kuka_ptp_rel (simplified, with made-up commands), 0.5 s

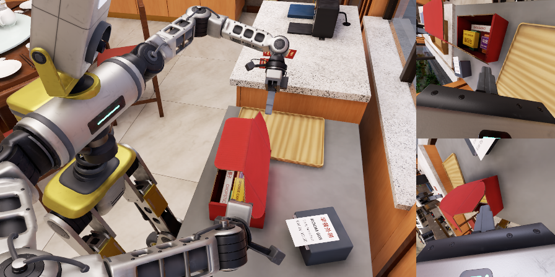R joints 104 31 -119 92 -31 44 16, 450 -6 977, -13 70 -70, 14 -69 -71, 0. L joints 41 92 -51 91 138 -76 0, 374 400 977, 14 -70 -71, -14 69 -71, 0. Torso joints 416. Base. Camera 579 -376 1600, -36 64 -69, 89 46 -4

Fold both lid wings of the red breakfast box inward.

R: PTP_REL {A1 -1.47, A2 -3.58, A3 1.81, A4 -5.64, A5 0.93, A6 4.87, A7 -2.64}
R: GRIP(0.2)
L: PTP_REL {A1 2.60, A2 5.34, A3 -6.22, A4 6.56, A5 3.21, A6 6.25, A7 0.50}
SET_torso({t1 -1.9})
